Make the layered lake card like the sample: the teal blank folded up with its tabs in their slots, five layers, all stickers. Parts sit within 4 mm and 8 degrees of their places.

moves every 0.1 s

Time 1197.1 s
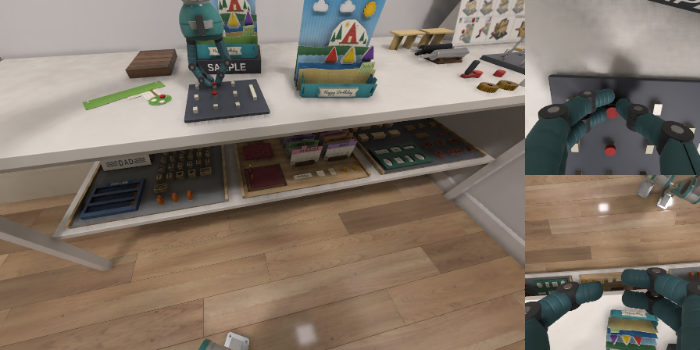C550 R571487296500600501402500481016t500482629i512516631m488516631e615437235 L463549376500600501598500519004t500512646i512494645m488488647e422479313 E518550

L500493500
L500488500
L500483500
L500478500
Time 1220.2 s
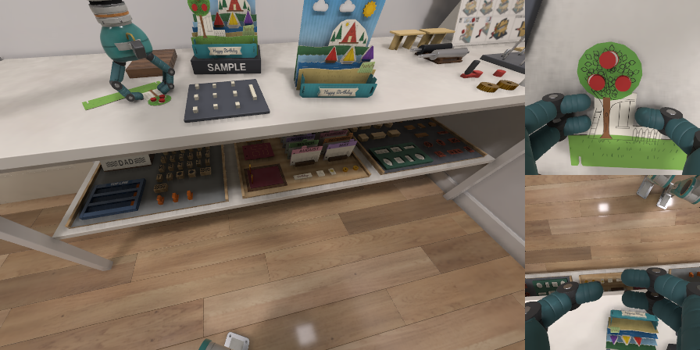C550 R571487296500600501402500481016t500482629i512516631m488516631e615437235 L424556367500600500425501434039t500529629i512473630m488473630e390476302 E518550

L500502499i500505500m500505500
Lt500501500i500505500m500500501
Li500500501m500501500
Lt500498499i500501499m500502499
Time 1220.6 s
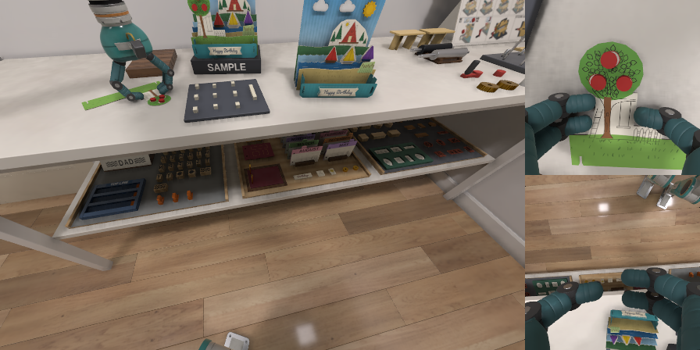C550 R571487296500600501402500481016t500482629i512516631m488516631e615437235 L424556367500600500425501434037t500529629i512477630m488473630e390476302 E518550

Lt500495499i500502499m500503499
Lm500504499
L500498499t500494499i500504499m500505499
L500494499
L500489500t500494498m500506498
L500486500
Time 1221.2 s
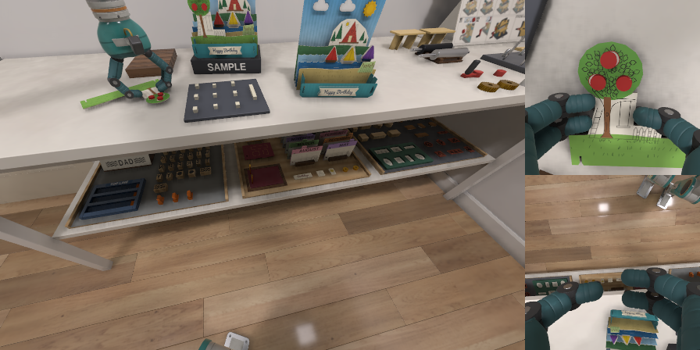C550 R571487296500600501402500481016t500482629i512516631m488516631e615437235 L424553366500600500425500434036t500528630i512476631m488473631e389474302 E518550

L500481500
L500476500
L500482500
hold
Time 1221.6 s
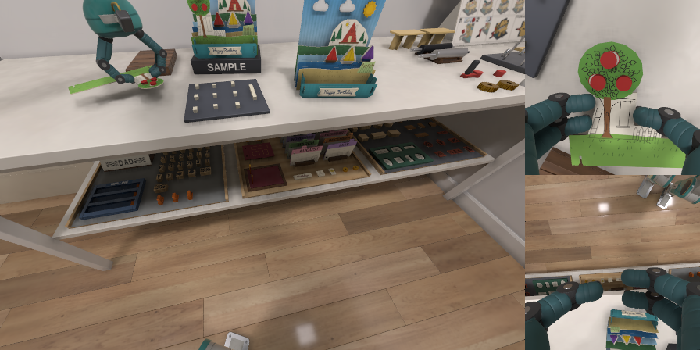C550 R571487296500600501402500481016t500482629i512516631m488516631e615437235 L423545366500600500425500434036t500528630i512476631m488473631e387470302 E518550

hold
hold
L511496499505511500500
L522493497510523501500
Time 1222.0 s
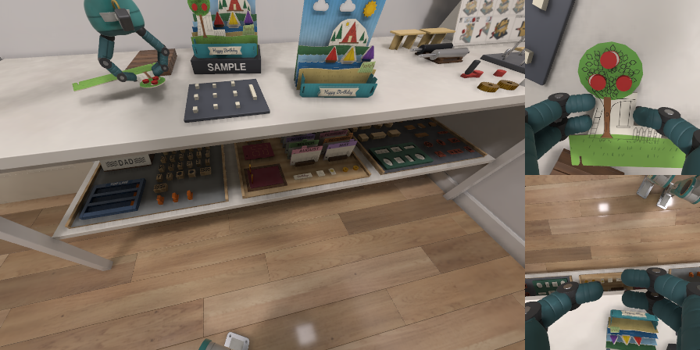C550 R571487296500600501402500481016t500482629i512516631m488516631e615437235 L427544366501600505418504443036t500528630i512476631m488473631e387470301 E518550

L528491495512529503500e494491497
L530491494512531504500e496491498
L531490495513532505500e498493499
L531490495514532507500
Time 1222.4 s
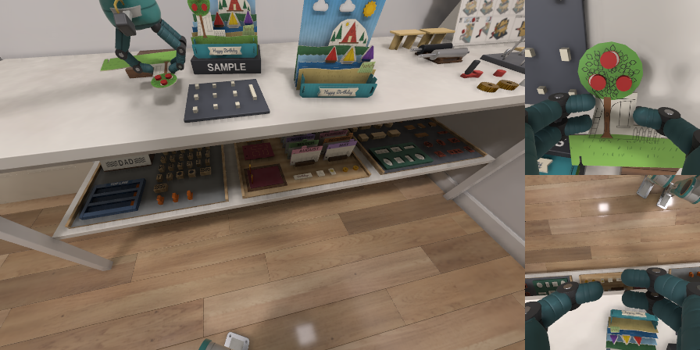C550 R571487296500600501402500481016t500482629i512516631m488516631e615437235 L440540365501597524401504487036t500528630i512476631m488473631e385467300 E518550

L531491495513532509500
L531491495513531510500
L532490495514530512500
L532491495514530513500
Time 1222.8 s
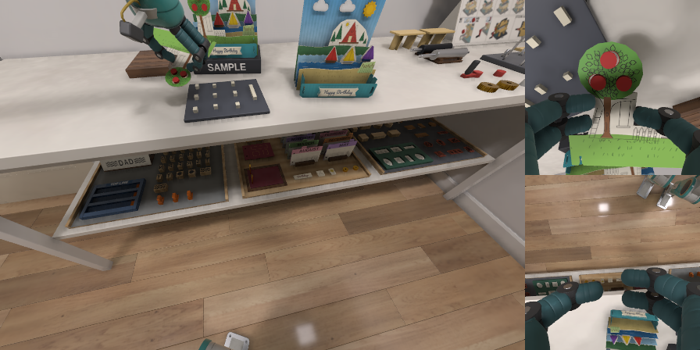C550 R571487296500600501402500481016t500482629i512516631m488516631e615437235 L454535363501590544407485533036t500528630i512476631m488473631e387466302 E518550

L531491496513529515500
L530491495513528517500
L531491495514527517500
L531491496514526519500e522498512
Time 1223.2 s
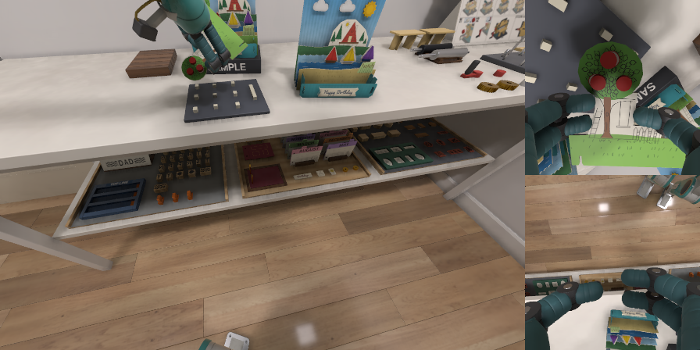C550 R571487296500600501402500481016t500482629i512516631m488516631e615437235 L467531361501579561436454561036t500528630i512476631m488473631e394467306 E518550

L531491496513525521500e526497513
L531491496513524521500e528497513
L531492495514523522500
L531492495514522524500
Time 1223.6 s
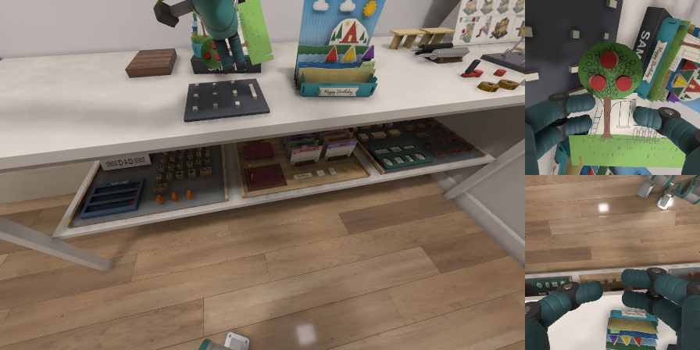C550 R571487296500600501402500481016t500482629i512516631m488516631e615437235 L481526360502565576481426564036t500528630i512476631m488473631e406465312 E518550

L531491496514520525500
L531492496513519526500
L531492496513518528500
L531492497514516528500
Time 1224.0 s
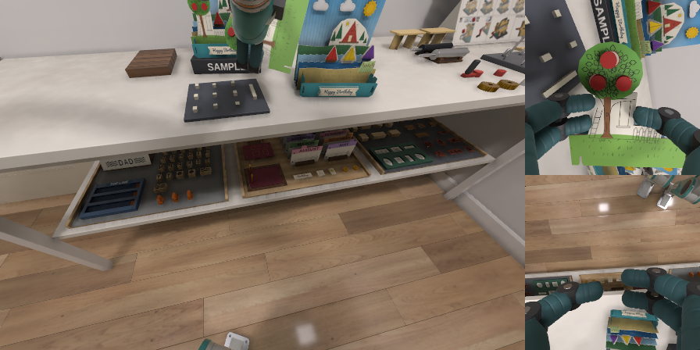C550 R571487296500600501402500481016t500482629i512516631m488516631e615437235 L495522359501549587531417546036t500528630i512476631m488473631e423463316 E518550

L531492497514515529500
L531492497513514530500
L531492498513512530500
L530493499513510530500
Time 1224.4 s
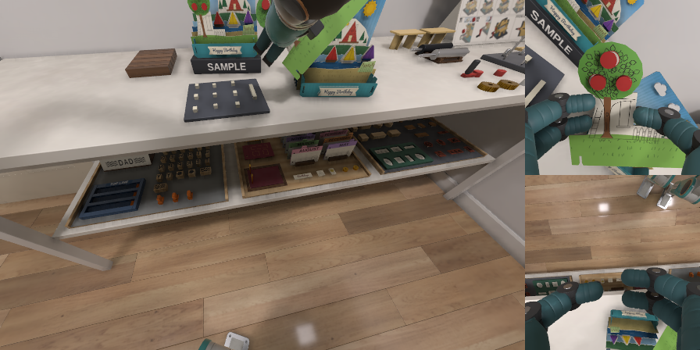C550 R571487296500600501402500481016t500482629i512516631m488516631e615437235 L509517358501530595572434520036t500528630i512476631m488473631e443460316 E518550

L530493498513509531500
L531493498514508532500
L532493499514506533500
L531494503513504532500
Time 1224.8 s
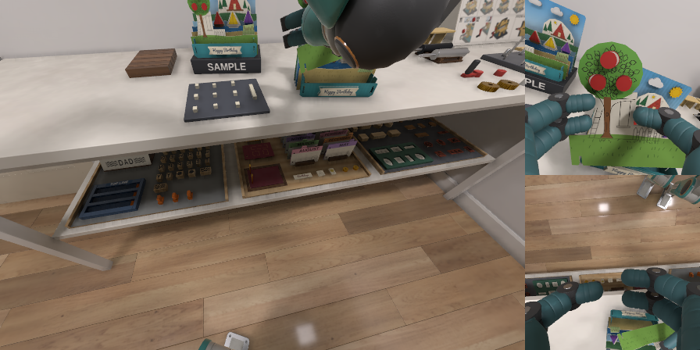C550 R571487296500600501402500481016t500482629i512516631m488516631e615437235 L523513357501510600597474501036t500528630i512476631m488473631e463459311 E518550

L527498514511503527500
L522503525508501521500
L512510530504500511500
L504515528
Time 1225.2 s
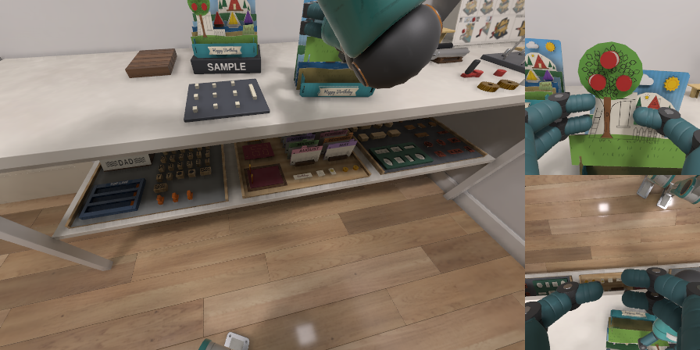C550 R571487296500600501402500481016t500482629i512516631m488516631e615437235 L531515368501499600600499499036t500528630i512476631m488473631e475463306 E518550

L499511517
L499504505500501500500
hold
hold
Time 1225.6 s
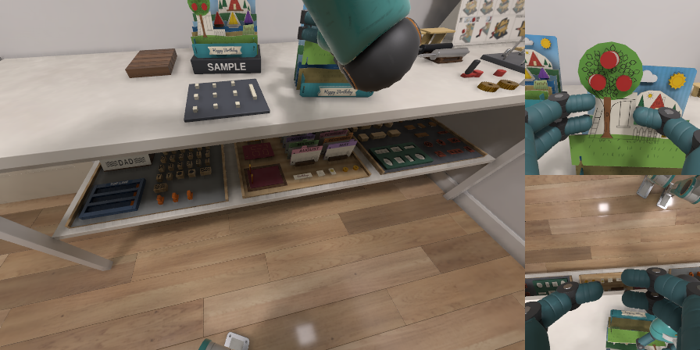C550 R571487296500600501402500481016t500482629i512516631m488516631e615437235 L531517371502499600600500498036t500528630i512476631m488473631e475466305 E518550

hold
hold
L499507499499499500500
L498514497
L499516497
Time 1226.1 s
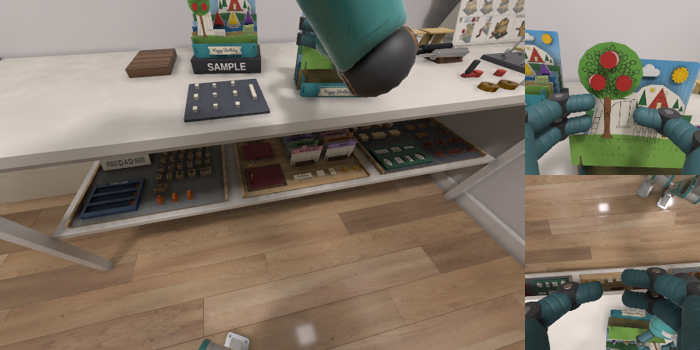C550 R571487296500600501402500481016t500482629i512516631m488516631e615437235 L530520370501500600600500499036t500528630i512476631m488473631e475469305 E518550

L500514499
L500515500i500504498m500505499
L499515500
L500515499
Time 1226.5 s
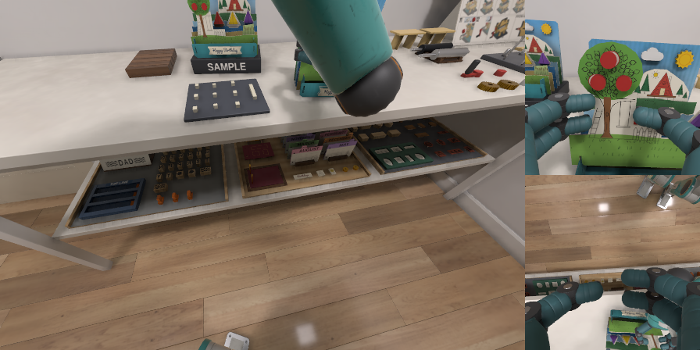C550 R571487296500600501402500481016t500482629i512516631m488516631e615437235 L530526370501500600600499499036t500528630i512476631m488473631e476474303 E518550

L500514500
L500512500e505509493
L500510500e505508494
L500507500
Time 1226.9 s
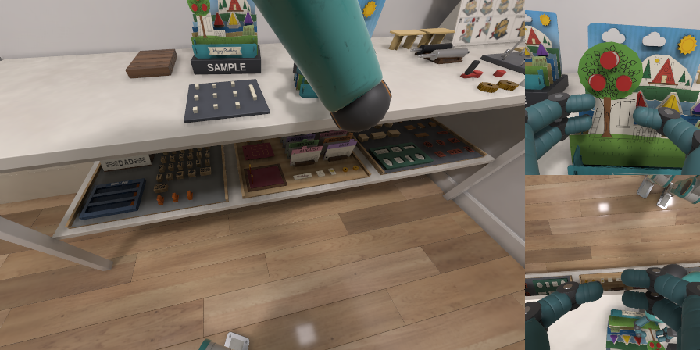C550 R571487296500600501402500481016t500482629i512516631m488516631e615437235 L530531370501500600600499499036t500528630i512476631m488473631e477479301 E518550

L499508500
L500503500
hold
hold
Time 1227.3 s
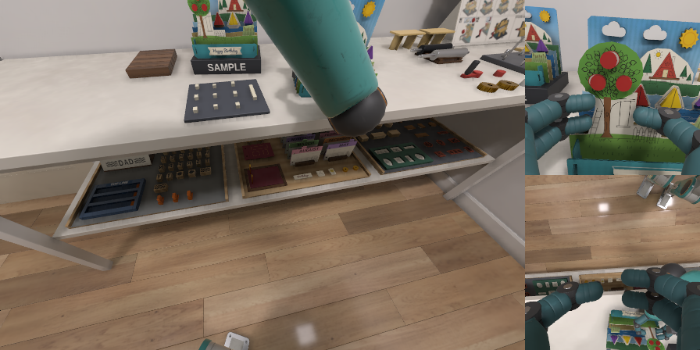C550 R571487296500600501402500481016t500482629i512516631m488516631e615437235 L530533370501500600600499499036t500528630i512476630m488473631e477480300 E518550

hold
hold
Lt500497498i500502499m500503499
Lt500500501i500501500m500501500
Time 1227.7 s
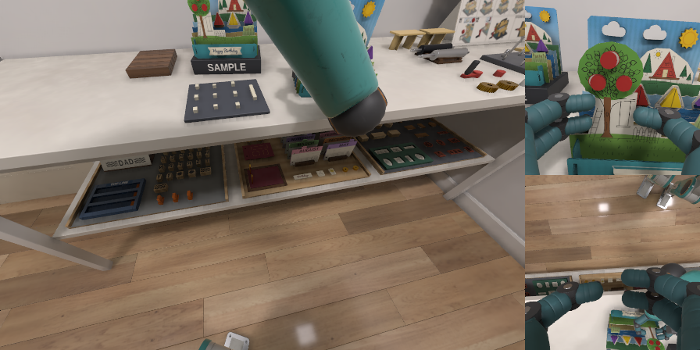C550 R571487296500600501402500481016t500482629i512516631m488516631e615437235 L530533370501500600600499499036t500528630i512476630m488473631e477480300 E518550

Lt500502500i500498500m500498500
Lt500503500i500497500m500497500
Lt500504500i500495500m500495500
Lt500503500i500494500m500497500
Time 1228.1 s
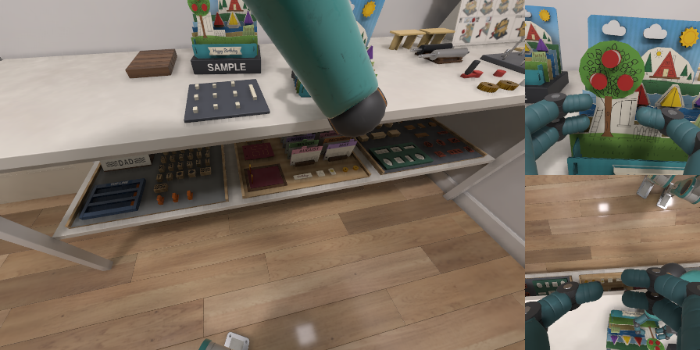C550 R571487296500600501402500481016t500482629i512516631m488516631e615437235 L530534370501500600600499499043t500532630i512473631m488470631e477480300 E518550

hold
Lt500500499
L500499497
L500497492
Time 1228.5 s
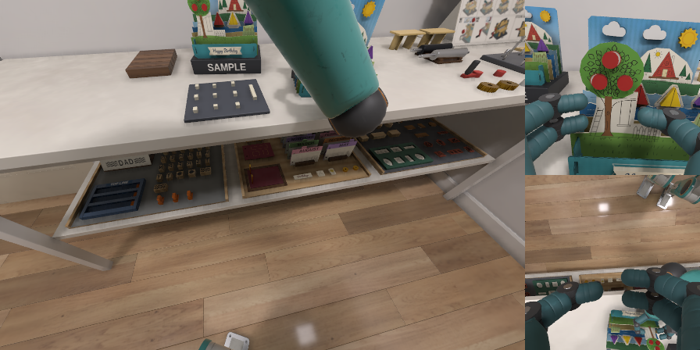C550 R571487296500600501402500481016t500482629i512516631m488516631e615437235 L530533369501500600600499499046t500532629i512469631m488469631e477480300 E518550

L500492484
L500484474
L500484476m500500499
L500492489
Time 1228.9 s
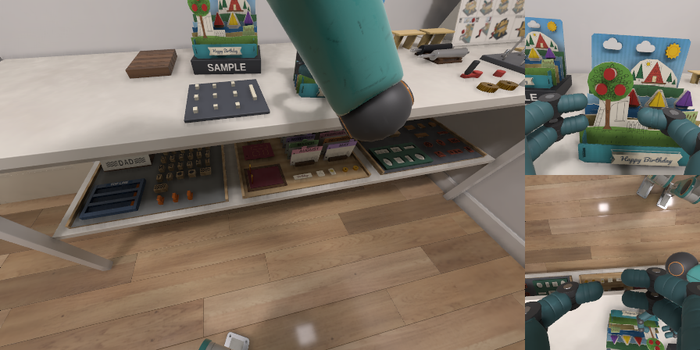C550 R571487296500600501402500481016t500482629i512516631m488516631e615437235 L530528360501500600600499499046t500532629i512469631m488469631e477474302 E518550

L500499498
hold
hold
Rt500492500i500509499m500509500 L492494496494499494500t500504505i500492509m500492509
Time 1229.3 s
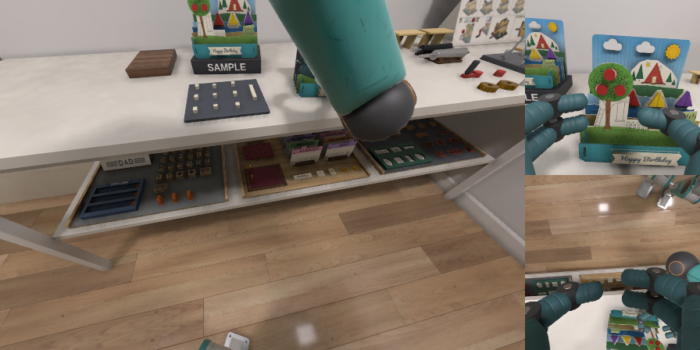C550 R571487296500600501402500481017t500482629i512516631m488516631e615437235 L530528359501501600600498499046t500532629i512469631m488469631e477473302 E518550

Rt500484502i500517501m500517502 L484487492488499488500t500509513i500489515m500488515
Rt500482508i500524513m500524513 L479481490485498484500t500521515i500483513m500483513
Rt500475515i500526515m500526515 L477482488483497483500t500525511i500476508m500476508
Rt500472513i500526511m500526511 L477483487483496483500t500528505i500472503m500472503
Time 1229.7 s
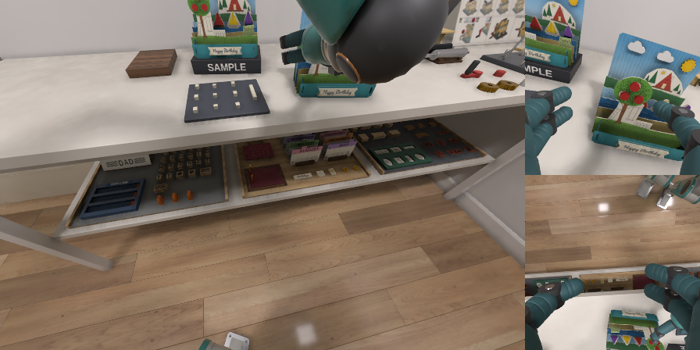C550 R571487296500600501402500481070t500457641i512545644m488545644e615437235 L520521355501525597597475506094t500556646i512445647m488445647e464461311 E518550

Rt500473508i500526505m500526505 L478486487483495483500t500521501i500477501m500477501
Rt500476503i500525502m500524502 L478486488482493483500t500515499i500487499
Rt500483500 L476485488482492484500m500495500
Rt500489499i500508499m500509499 L476484488483491485500m500499500
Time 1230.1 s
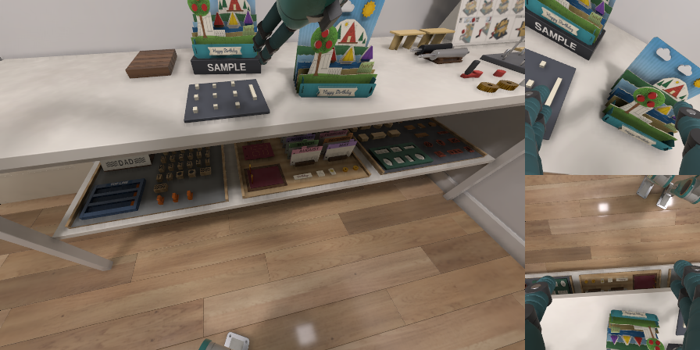C550 R571487296500600501402500481126t500428646i512573647m488572647e615437235 L510516349501550587586456525126t500575645i512427647m488426647e447453315 E518550

L477482489483491485500i500499500
L477482490482490486500
Ri500501500 L476482490482488487500
L476482490482488488500
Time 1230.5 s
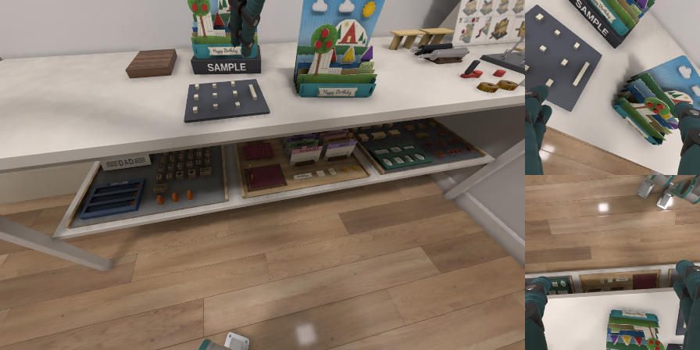C550 R571487296500600501402500481126t500425645i512574646m488574646e615437235 L499509344501571570570449551126t500576645i512426647m488426647e429447316 E518550

L476482490483487489500
L476482490483486490500
L476483490482486491500
L477483490482485491500
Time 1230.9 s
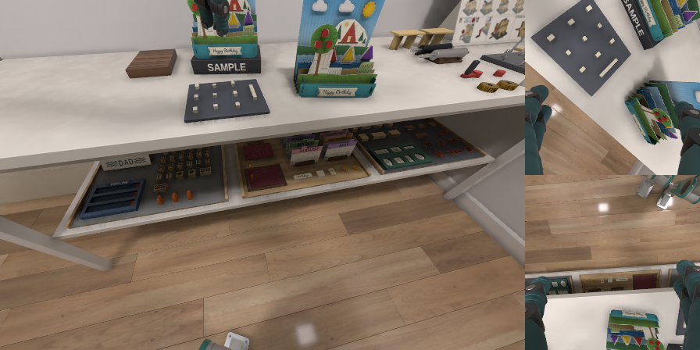C550 R571487296500600501402500481126t500425645i512574647m488574646e615437235 L489501339501587549549457576126t500575645i512426647m488426647e415442313 E518550

L477483491482484492500
L476484491482484494500
L476484490482484495500
L476483490482483496500
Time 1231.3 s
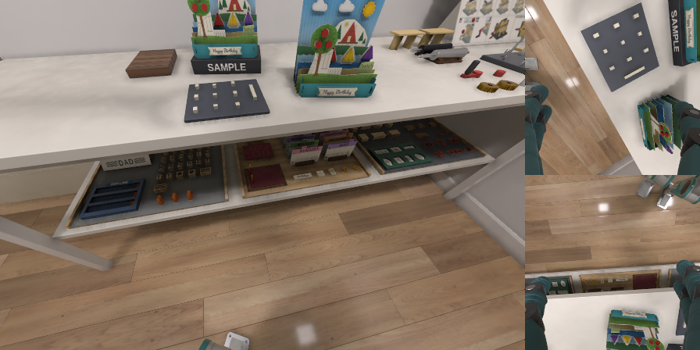C550 R571487296500600501402500481126t500425645i512574647m488574646e615437235 L478494334501597524524477594126t500575645i512426647m488426647e404439308 E518550

L476483491482483497500e485492491
L478485491484484498500e488492492
L482488492486486499500
L489493496491492500500
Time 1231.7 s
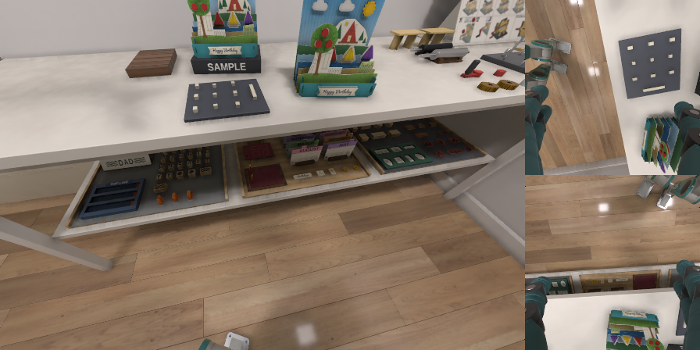C550 R571487296500600501402500481126t500425645i512574647m488574646e615437235 L470488330501600502501498600126t500575645i512426647m488426647e398436305 E518550

hold
hold
hold
hold
E499498
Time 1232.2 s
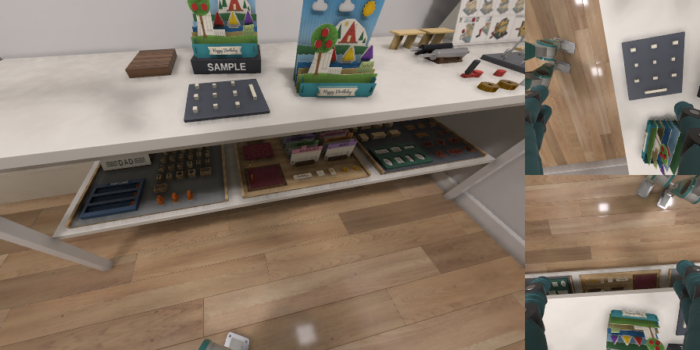C550 R571487296500600501402500481126t500425645i512574647m488574646e615437235 L469488330501600500501500600126t500575645i512426647m488426647e397436305 E518550

E493482
E481453
E467419
E455390
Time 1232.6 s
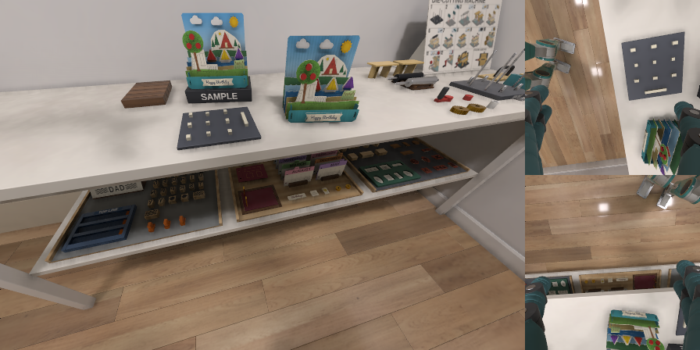C541 R567490299500600501403500475126t500425645i512574647m488574646e615440241 L463491326501600501494499600126t500575645i512426647m488426647e393439296 E514541

E448373
E447372
E453386
E465415
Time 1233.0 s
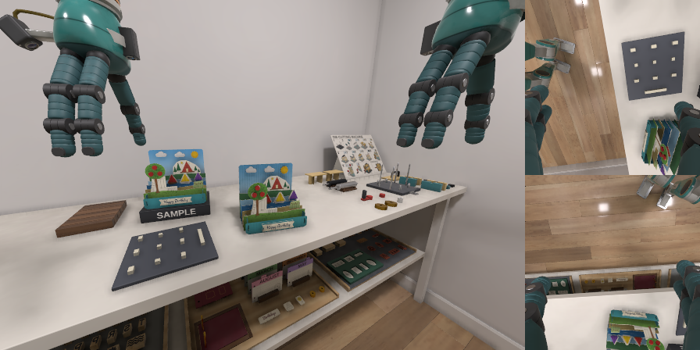C510 R551500310500600501411500455126t500425645i512574647m488574646e610451264 L443501314500600501473499596126t500575645i512426647m488426647e381450270 E502510

hold
hold
hold
hold
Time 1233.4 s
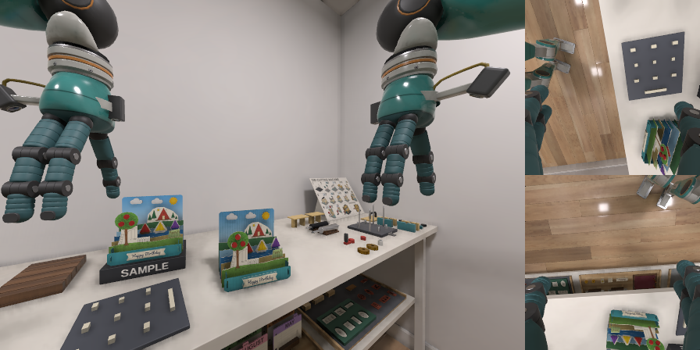C500 R545504314500600501414500449126t500425645i512574647m488574646e607454273 L438505311500600501466499594126t500575645i512426647m488426647e379453262 E498500

hold
hold
hold
hold
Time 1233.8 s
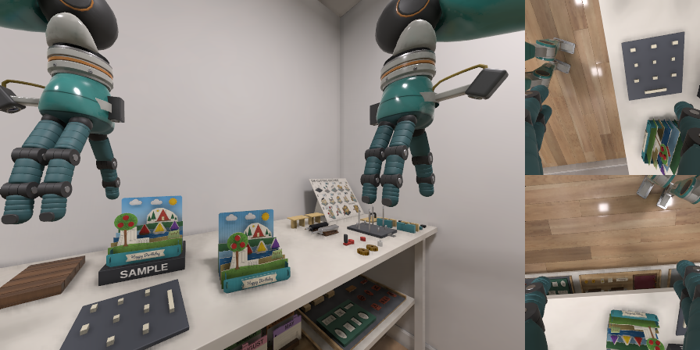C500 R545504314500600501414500449126t500425645i512574647m488574646e607454273 L438505311500600501466499594126t500575645i512426647m488426647e379453262 E498500

hold
hold
hold
hold
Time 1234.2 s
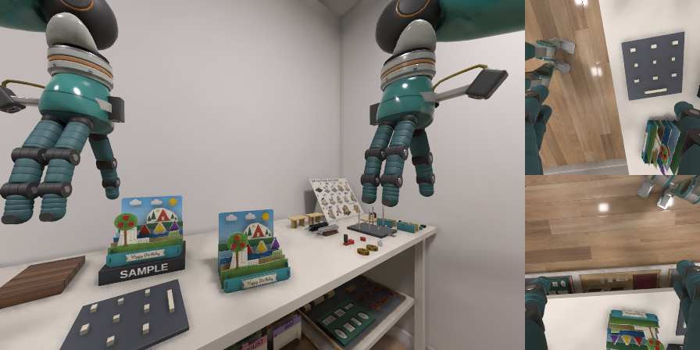C500 R545504314500600501414500449126t500425645i512574647m488574646e607454273 L438505311500600501466499594126t500575645i512426647m488426647e379453262 E498500

done
